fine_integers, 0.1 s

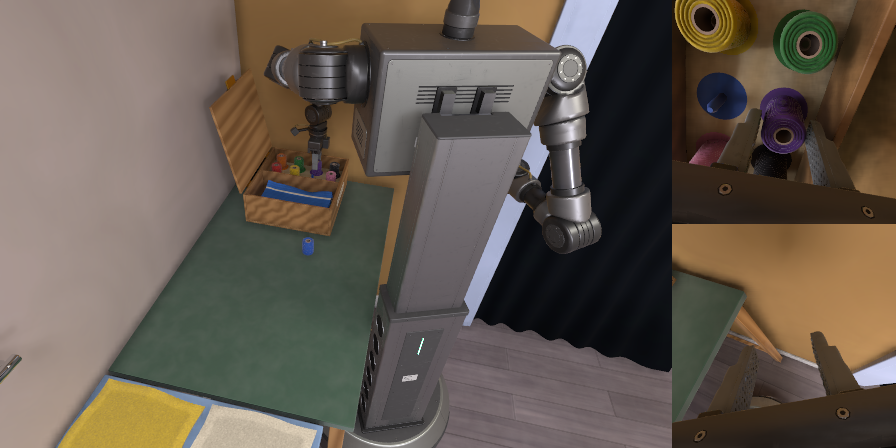R 341 -248 188, 68 13 -72, 20 -98 2, 50. L 578 197 107, 0 0 -100, 94 -35 0, 42. Base. Camera -757 387 969, 74 -16 -65, -16 -99 6
34062,-24846,18757,-28397,-2992,-11548,4974,57761,19709,10720,-25820,-17894,-73,4216,0,0,0

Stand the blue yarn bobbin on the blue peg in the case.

34046,-24845,18775,-28396,-2995,-11552,4974,57765,19696,11032,-25843,-17895,-74,5116,4,0,0
